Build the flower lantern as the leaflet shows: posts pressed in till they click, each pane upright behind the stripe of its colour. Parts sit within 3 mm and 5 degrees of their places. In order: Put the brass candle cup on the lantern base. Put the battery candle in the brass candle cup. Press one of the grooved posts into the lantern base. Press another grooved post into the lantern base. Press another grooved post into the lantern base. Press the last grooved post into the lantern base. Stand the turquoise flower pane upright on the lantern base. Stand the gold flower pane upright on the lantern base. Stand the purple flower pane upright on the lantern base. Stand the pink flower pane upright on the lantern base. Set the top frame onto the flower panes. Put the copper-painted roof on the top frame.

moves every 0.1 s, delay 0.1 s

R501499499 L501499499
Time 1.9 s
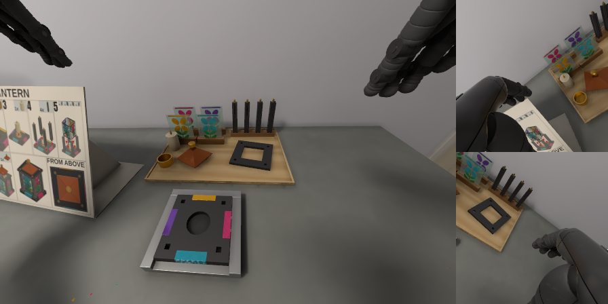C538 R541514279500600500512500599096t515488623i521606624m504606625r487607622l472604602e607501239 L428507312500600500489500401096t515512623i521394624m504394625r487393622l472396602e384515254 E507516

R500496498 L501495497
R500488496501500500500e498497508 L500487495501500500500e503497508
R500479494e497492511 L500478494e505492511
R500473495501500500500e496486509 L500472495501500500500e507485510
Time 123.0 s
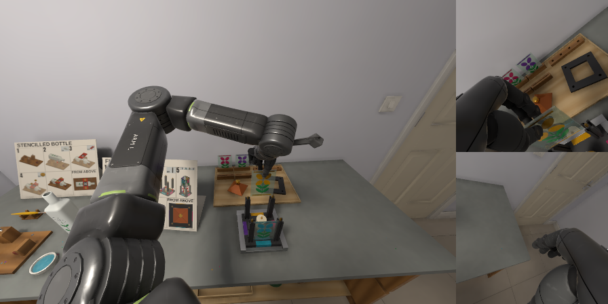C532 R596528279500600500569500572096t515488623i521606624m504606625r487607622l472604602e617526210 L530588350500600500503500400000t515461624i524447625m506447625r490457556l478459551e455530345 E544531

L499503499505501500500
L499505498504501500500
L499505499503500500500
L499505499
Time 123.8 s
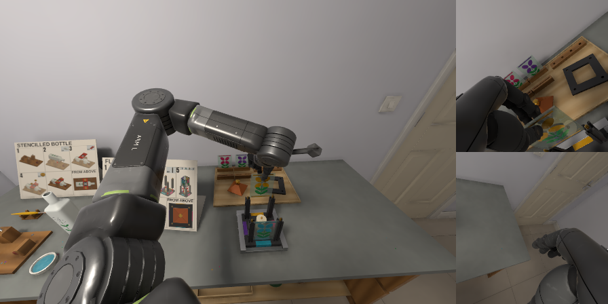C532 R596528279500600500569500572096t515488623i521606624m504606625r487607622l472604602e617526210 L530592351499600506502506400000t515461624i524447625m506447625r490457556l478459551e456532346 E544531

L499504499
L499504499
L499504499
L500502499
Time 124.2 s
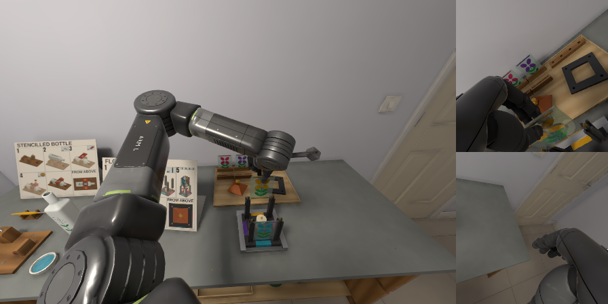C532 R596528279500600500569500572096t515488623i521606624m504606625r487607622l472604602e617526210 L530595351500600506502506400000t515461624i524447625m506447625r490457556l478459551e457533346 E544531

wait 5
L499499499
hold
hold
hold
L499505499
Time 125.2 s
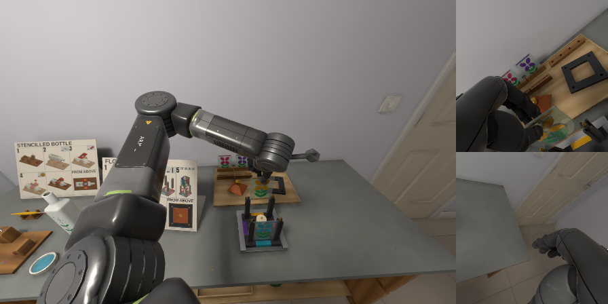C532 R596528279500600500569500572096t515488623i521606624m504606625r487607622l472604602e617526210 L530596351500600506502506400000t515461624i524447625m506447625r490457556l478459551e457534346 E544531

L499513499
L499521499
L500525498e506508503
L500528498e507508503
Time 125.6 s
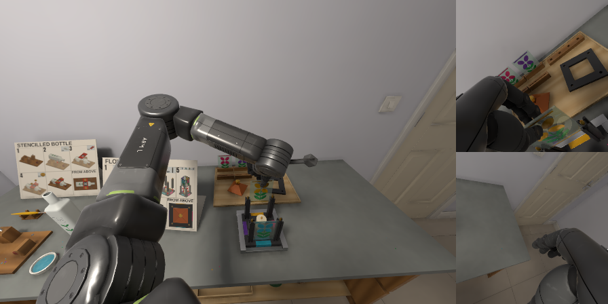C532 R596528279500600500569500572096t515488623i521606624m504606625r487607622l472604602e617526210 L530599351500600506503506400000t515461624i524447625m506447625r490457556l478459551e458536347 E544531

L500529499
L499529499
L499527499
L499522499
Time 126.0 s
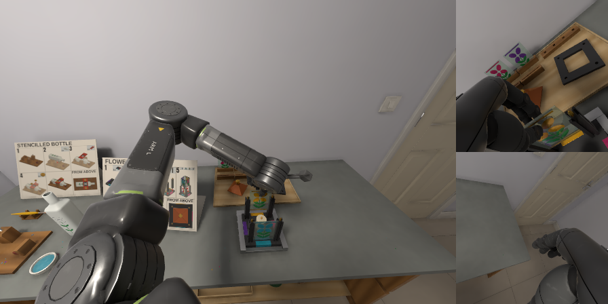C532 R596528279500600500569500572096t515488623i521606624m504606625r487607622l472604602e617526210 L530613351499600506502506400000t515460624i524447625m506447625r490457556l478459551e461541349 E544531

L500518499
L500513499
L500510499
hold
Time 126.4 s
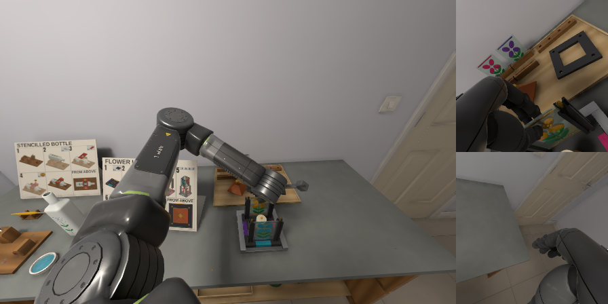C532 R596528279500600500569500572096t515488623i521606624m504606625r487607622l472604602e617526210 L530622351499600506502506400000t515460624i524447625m506447625r490457556l478459551e463545349 E544531

L500501499
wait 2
Lt500493498i499503499m500503498
Lt501500500i500500501m500501500
Lt500501500i500499500m500499500
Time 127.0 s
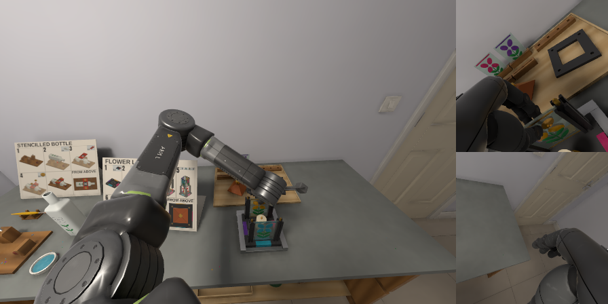C532 R596528279500600500569500572096t515488623i521606624m504606625r487607622l472604602e617526210 L530624351500600506502506400000t515461624i524447626m506447625r490457556l478459551e463546350 E544531

Lt500502500i500498500m500498500
Lt500502500i500498499m500498500
L499499499t500502500i500497500m500497500
Lt500508500i500491500m500491500r500502504l500500502
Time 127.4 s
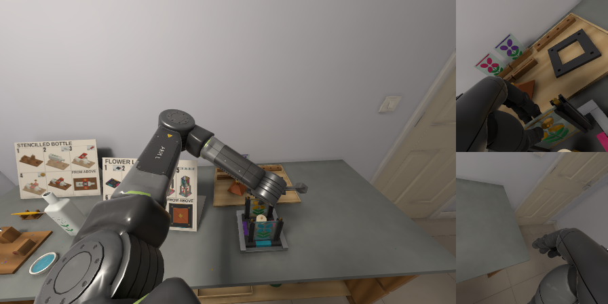C532 R596528279500600500569500572096t515488623i521606624m504606625r487607622l472604602e617526210 L530624351499600506502506400003t515463624i524445626m506445625r490457556l478459551e463546350 E544531

Lt500507500l500501503
Lr500502507l501502506
Ll500501504
Lm500499500l500500503
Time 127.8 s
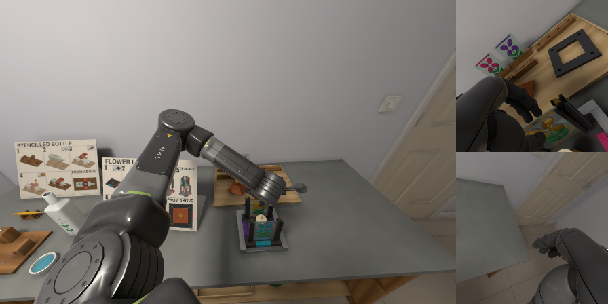C532 R596528279500600500569500572096t515488623i521606624m504606625r487607622l472604602e617526210 L530624351499600506502506400019t515470624i524436626m506436625r490459561l479460555e463546350 E544531

Lr500500502l500500502
Lr500500502
L500498499r500500502l500500502
Lr500500502
L500497499l501500501
L499492499e501493498
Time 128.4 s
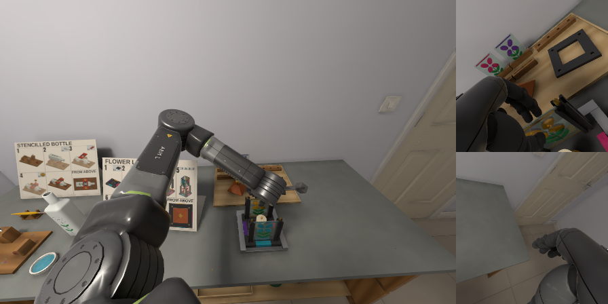C532 R596528279500600500569500572096t515488623i521606624m504606625r487607622l472604602e617526210 L530623351499600506502506400020t515471624i524436626m506436625r490459566l478460559e463546350 E544531

L499484498
L499474500
L499465504
L498464516
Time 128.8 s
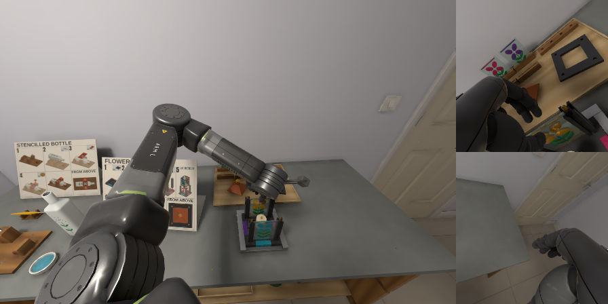C533 R596528279500600500569500572096t515488623i521606624m504606625r487607622l472604602e616525210 L530617351500600506502506400020t515471624i524436626m506436625r490459566l479460559e461542349 E544531

L495468535499500500500
L494476551e476494496
L492487558499500500500
L492497560499500500500
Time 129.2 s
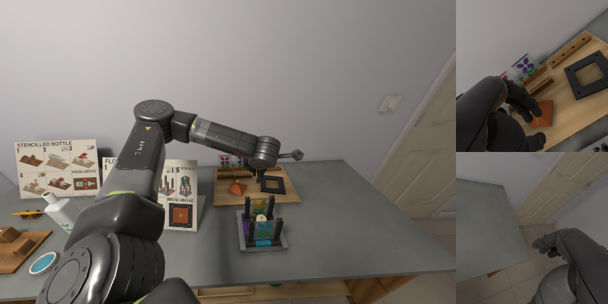C532 R596528279500600500569500572096t515488623i521606624m504606625r487607622l472604602e617526210 L528604367500600504502504400020t515471624i524436626m506436625r490459566l479460559e453539347 E544531

L492504561
L493506561500500500500
L493508560500500500500e505506502
L493510558500500499500
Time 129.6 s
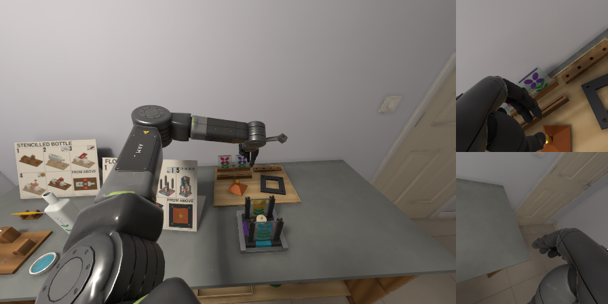C532 R596528279500600500569500572096t515488623i521606624m504606625r487607622l472604602e617526209 L525606393499600502502502400020t515471624i524436626m506436625r490459566l479460559e450542347 E544531

L493511558500500499500
L493512556
L494512554500499500500
L494512551
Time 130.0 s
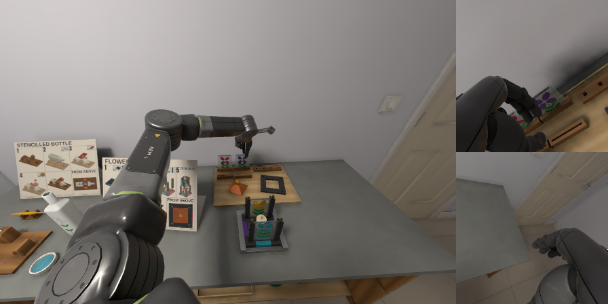C533 R596528279500600500569500572096t515488623i521606624m504606625r487607622l472604602e617526209 L522610414500600501502501400020t515471624i524436626m506436625r490459566l479460559e455546349 E544531

L495514547
L496515538
L498515525500500500500
L499511513
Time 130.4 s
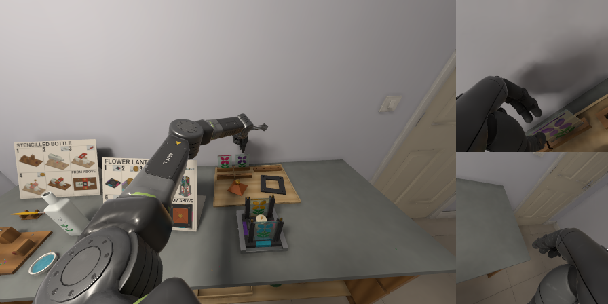C533 R596528279500600500569500572096t515488623i521606624m504606625r487607622l472604602e617526209 L519617435500600500503500400020t515471624i524436626m506436625r490459566l479460559e468554350 E544531

hold
hold
L500499498
hold
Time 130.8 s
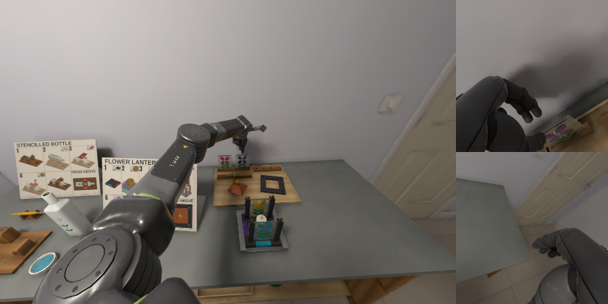C533 R596528279500600500569500572096t515488623i521606624m504606625r487607622l472604602e617526209 L519619437500600500503500400020t515471624i524436626m506436625r490459566l479460559e473557350 E544531

hold
hold
L501498499
hold
L501498498
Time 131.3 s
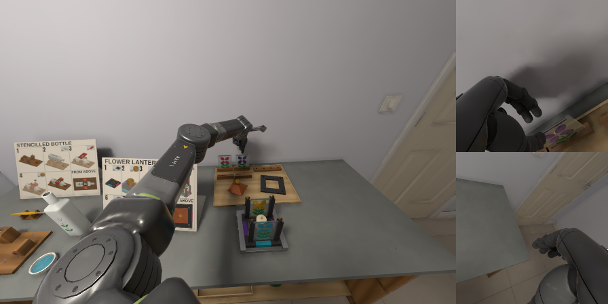C533 R596528279500600500569500572096t515488623i521606624m504606625r487607622l472604602e617526209 L519619438500600500503500400020t515471624i524436626m506436625r490459566l479460559e473558350 E544531

hold
hold
L500498499
L500499499
L500503498
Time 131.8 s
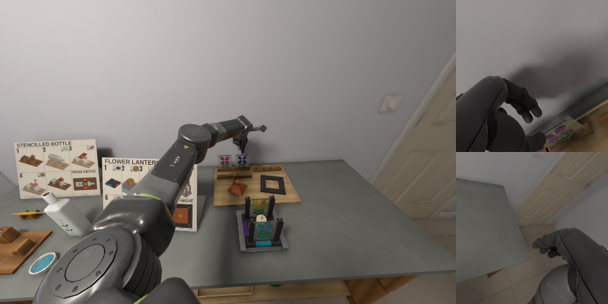C533 R596528279500600500569500572096t515488623i521606624m504606625r487607622l472604602e617526209 L519619438500600500503500400020t515471624i524436626m506436625r490459566l479460559e474558350 E544531

L500509498
L500516499
L500519499e507509498
L500517499
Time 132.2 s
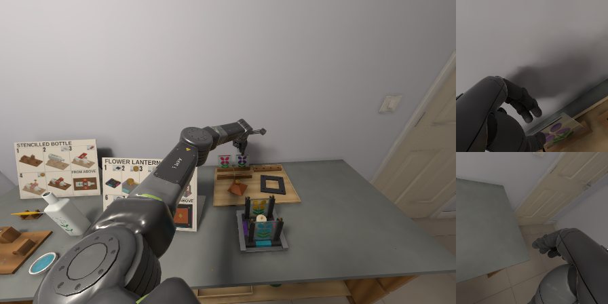C533 R596528279500600500569500572096t515488623i521606624m504606625r487607622l472604602e617526209 L520624438500600500503500400020t515471624i524436626m506436625r490459566l479460559e475560350 E544531

L500512498
L500507498
L500501498501499499500
hold
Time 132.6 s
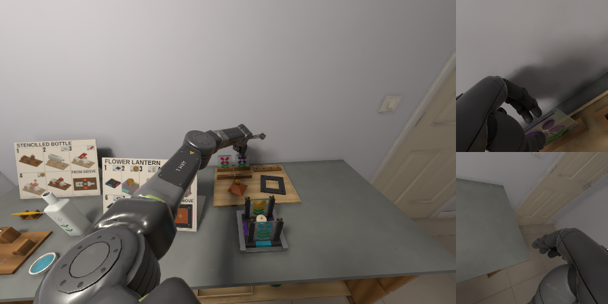C533 R596528279500600500569500572096t515488623i521606624m504606625r487607622l472604602e617526209 L520630438500600500503500400020t515471624i524436626m506436625r490459566l479460559e476563349 E544531

L500498499500500500500
L500498499
hold
hold
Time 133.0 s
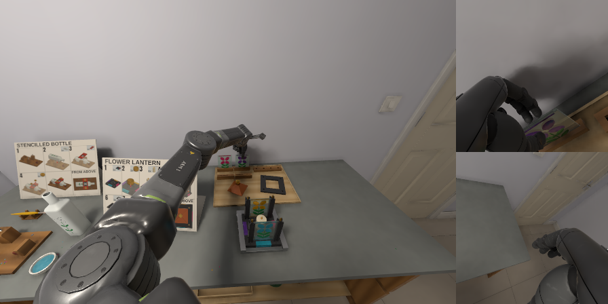C533 R596528279500600500569500572096t515488623i521606624m504606625r487607622l472604602e617526209 L520630438500600500504500400020t515471624i524436626m506436625r490459566l479460559e477563349 E544531

hold
L499498498
hold
hold
hold
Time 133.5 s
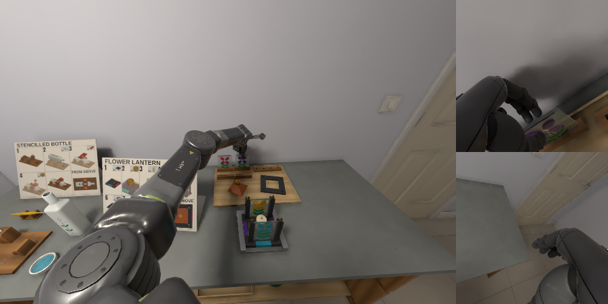C533 R596528279500600500569500572096t515488623i521606624m504606625r487607622l472604602e617526209 L519630438500600500504500400020t515471624i524436626m506436625r490459566l479460559e476563349 E544531

Lt500495500i500506500m500505500
hold
Lt500495500i500507500m500505500
Lt500495500i500507500m500505500
Lt500495500i500507500m500505500
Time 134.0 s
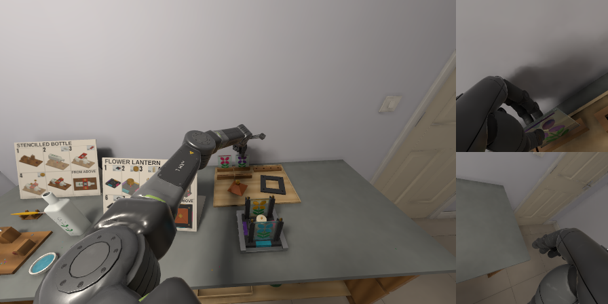C533 R596528279500600500569500572096t515488623i521606624m504606625r487607622l472604602e617526209 L519630438500600500504500400009t515466624i524443626m506441625r490459566l479460559e476563349 E544531

Lt500495500i499506499m500505500
Lt500495500m500506500
Lt500497499i499504499m500501499
Lt501492497i499506498m500502498r500500498l500500499
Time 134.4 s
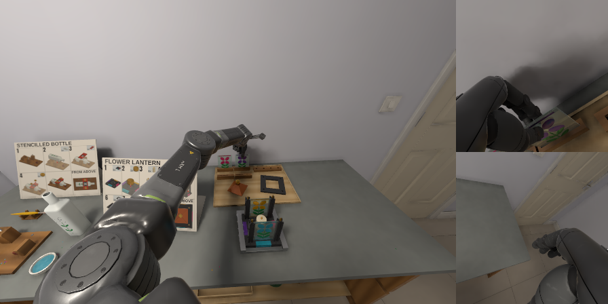C533 R596528279500600500569500572096t515488623i521606624m504606625r487607622l472604602e617526209 L519630438500600500504500400000t515462625i524447626m506447626r490459566l479460559e476563349 E544531

Lt501488495i498508497m499504497r500500497l500500497
Lt501487495i498508497
L500497498t501487495i498509497r500500497l501500497
Lm500504498r500500497
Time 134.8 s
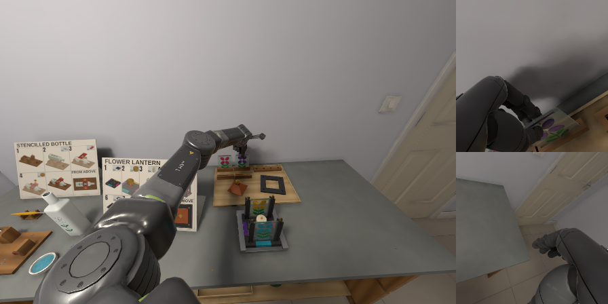C533 R596528279500600500569500572096t515488623i521606624m504606625r487607622l472604602e617526209 L519630438500600500504500400000t515461624i524448626m506447625r490459563l479460557e476563349 E544531

Li497509497l501499498
L499492499r500500497l500500498
L499483499
L500474497500501500500r500499497l500500498
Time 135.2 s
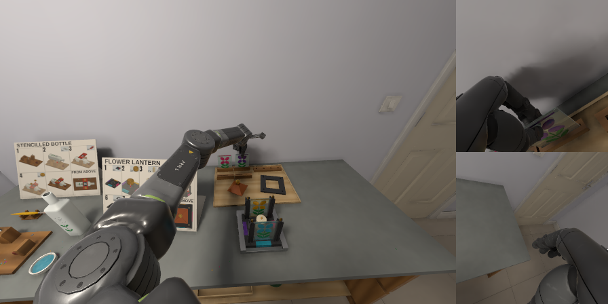C533 R596528279500600500569500572096t515488623i521606624m504606625r487607622l472604602e617526209 L519628438500600500504500400000t515462624i524449626m506448624r490460560l479460554e476562349 E544531

L500468494500503500500
L500466484500508500500
L499469471500514500500t502486495i499506497r499499498l500499499e457473500
L498472459500519500500
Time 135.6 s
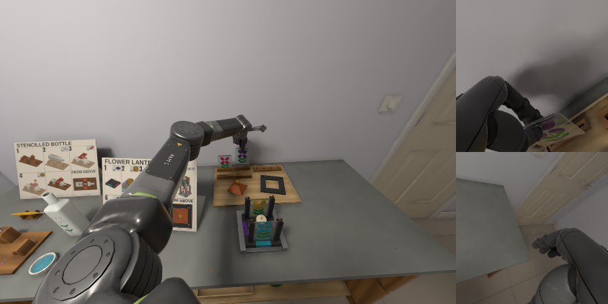C533 R596528279500600500569500572096t515488623i521606624m504606625r487607622l472604602e617526209 L519616434500600500496500400000t514462624i524450626m506447625r490459558l479460552e469555350 E544531

L498473448500523500500
L499472440499526500500r500499499l500499499
L500472437499527500500
L500472436499528500500
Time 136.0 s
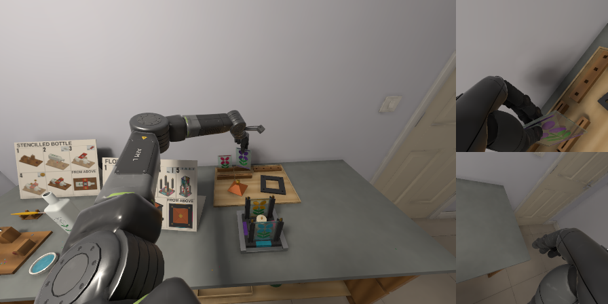C533 R596528279500600500569500572096t515488623i521606624m504606625r487607622l472604602e617526209 L519605413500600501464501407000t514461624i525449625m506446625r490458556l478458551e446547348 E544531

L500473437499528500500e462499486
L500474437499528500500e467500486
L499475436499528500500e472502487
L499476436499527501500
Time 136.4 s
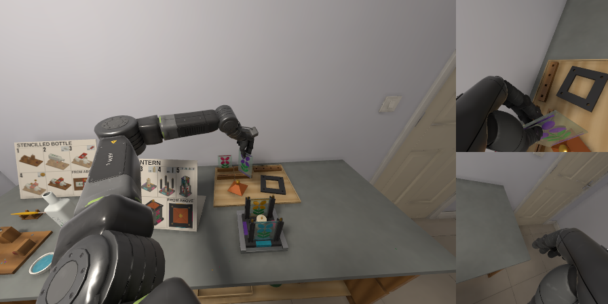C533 R596528279500600500569500572096t515488623i521606624m504606625r487607622l472604602e617526209 L519595387500600501431501428000t514461624i525449625m506446625r490457556l478458551e429547342 E544531

L500477437499527500500t503487496i497507498
L500480439499526500500
L499482440499526500500
L500485441499525501500
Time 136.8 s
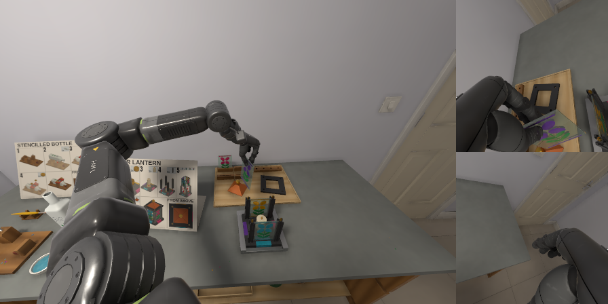C532 R596528279500600500569500572096t515488623i521606624m504606625r487607622l472604602e617526210 L519586362501600501409501458000t514461624i524449626m506446625r490457556l478458551e421549338 E544531

L500491444499524501500
L500499450499522501500
L500509465499517500500
L501515482499512500500
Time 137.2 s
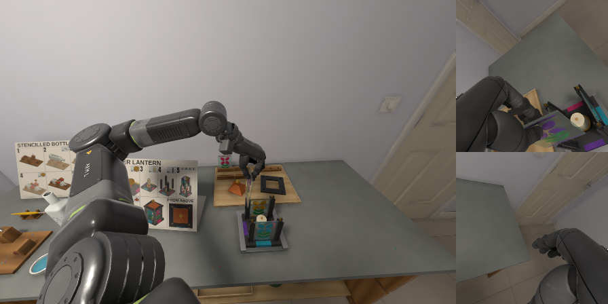C532 R596528279500600500569500572096t515488623i521606624m504606625r487607622l472604602e617526210 L518584341500600501401500489000t514461624i524449626m506446625r490457556l478458551e418550336 E544531

L501511493
hold
hold
hold
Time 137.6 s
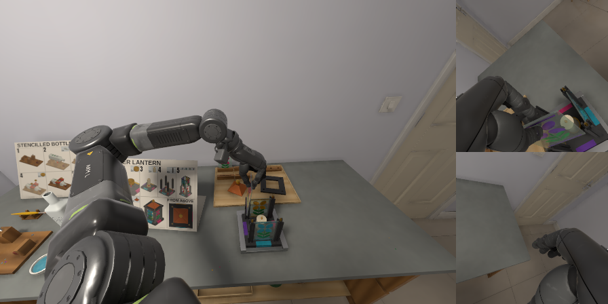C532 R596528279500600500569500572096t515488623i521606624m504606625r487607622l472604602e617526210 L518588338500600501400500497000t514461624i524449626m506446625r490457556l478458551e418551336 E544531

hold
hold
L501500499
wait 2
L501499499
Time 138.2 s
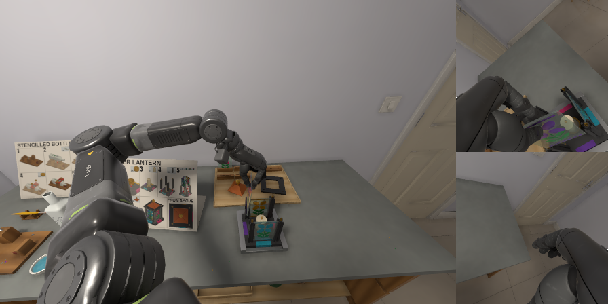C532 R596528279500600500569500572096t515488623i521606624m504606625r487607622l472604602e617526210 L518588338500600500400500497000t514461624i524449626m506446625r490457556l478458551e418551336 E544531

hold
hold
L500499499500499499500
L501501499499494496500
L502503499499490494500
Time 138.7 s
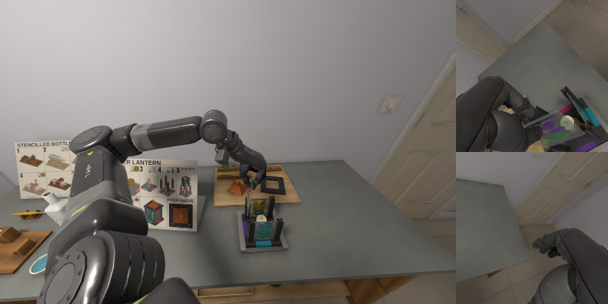C532 R596528279500600500569500572096t515488623i521606624m504606625r487607622l472604602e617526210 L519589338501600500400501495000t514461624i524449626m506446625r490457556l478458551e417552336 E544531

L501504499499490495500
L501504499500494497500
L501504499500497498500
L501505499
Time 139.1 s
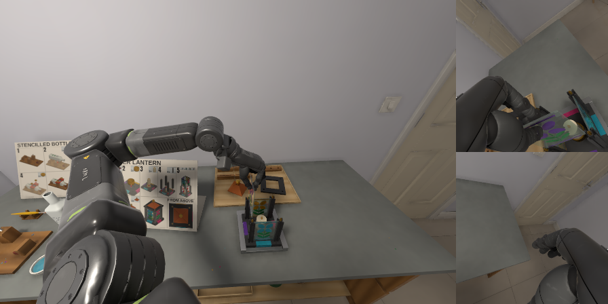C532 R596528279500600500569500572096t515488623i521606624m504606625r487607622l472604602e617526210 L520591338508600500402507484000t514461624i524449626m506446625r490457556l478458551e415554334 E544531

L501505499
L500505499
L500504499
L500504499t503486495m500504498
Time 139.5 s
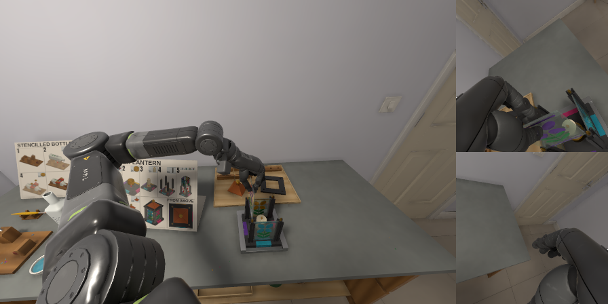C532 R596528279500600500569500572096t515488623i521606624m504606625r487607622l472604602e617526210 L519593338508600499402508483000t514461624i524449626m506446625r490457556l478458551e414555334 E544531

L501505499
L501504499
L501502499
hold
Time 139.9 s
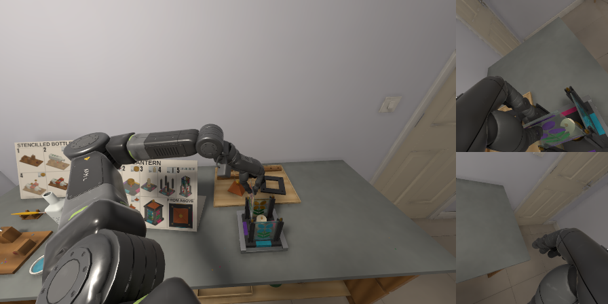C532 R596528279500600500569500572096t515488623i521606624m504606625r487607622l472604602e617526210 L519595338508600499402508483000t514461624i524449626m507446625r490457556l478458551e414555333 E544531

L500499499
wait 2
L501503499
L501509499
L500517499
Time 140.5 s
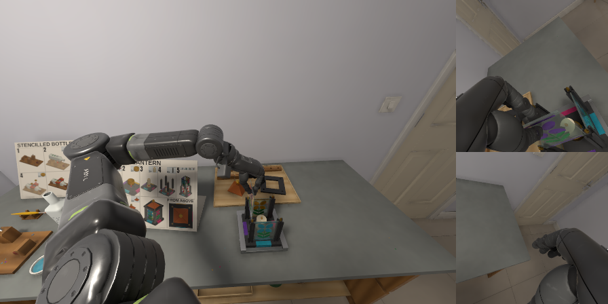C532 R596528279500600500569500572096t515488623i521606624m504606625r487607622l472604602e617526210 L519596339508600499402508483000t514461624i524449626m507446625r490457556l478458551e414555333 E544531

L500524499
L500528499
L501529499
L500529498
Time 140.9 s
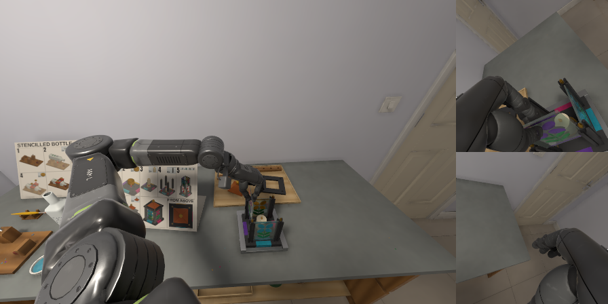C532 R596528279500600500569500572096t515488623i521606624m504606625r487607622l472604602e617526210 L519606339508600499402508483000t514461624i524449626m507446625r490457556l478458551e414557333 E544531

L500529498
L500525499
L501519499e504499504
L501515499e504499504
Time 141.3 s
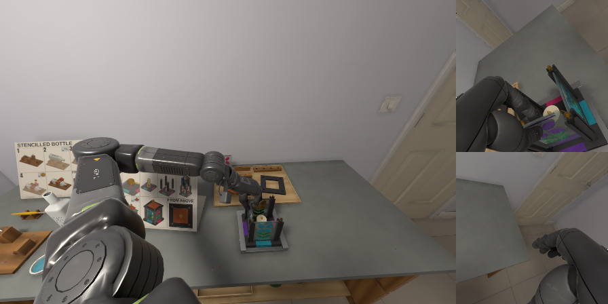C532 R596528279500600500569500572096t515488623i521606624m504606625r487607622l472604602e617526210 L519618338508600499402508483000t514461624i524449626m507446625r490457556l478458551e415558334 E544531

L501511499e503499503
L500508499
hold
hold
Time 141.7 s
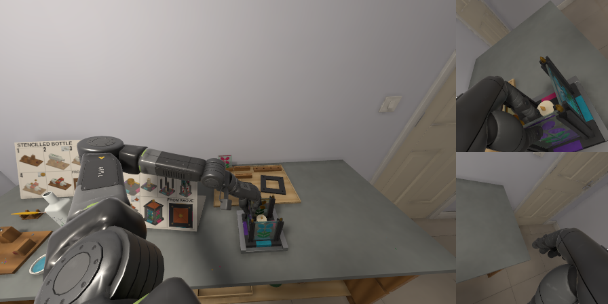C532 R596528279500600500569500572096t515488623i521606624m504606625r487607622l472604602e617526210 L519623338508600499402508483000t514461624i524449626m507446625r490457556l478458551e416558335 E544531

hold
Lt503490497i499505498m499503499
Lt501497499i500501499m500501499
Lt500501500i500499500m500499500
Lt500501500m500499500
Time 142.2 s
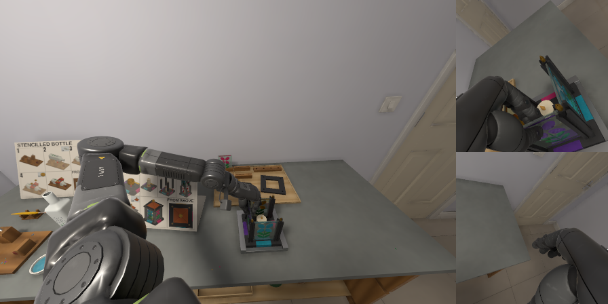C532 R596528279500600500569500572096t515488623i521606624m504606625r487607622l472604602e617526210 L519623338508600499402508483000t515461624i524449626m506446625r490457556l478458551e416558335 E544531

Lt500502500i500498500m500498500
Lt500502500i500498500m500497500
Lt500506500i499492500m500494500r500501502l500501501
Lt500508500i500486500m500492500r500501504l500502504
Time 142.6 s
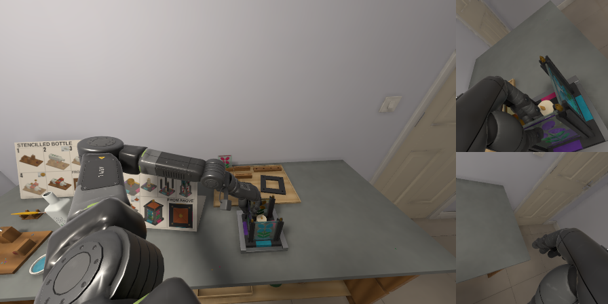C532 R596528279500600500569500572096t515488623i521606624m504606625r487607622l472604602e617526210 L519623338508600499402508483003t514463624i524447626m506444625r490457556l478458551e416558335 E544531

Lt501506500i500490499l501503504
Lr500501506l501501505
Li499500500
Li500501500r500501505l500500503
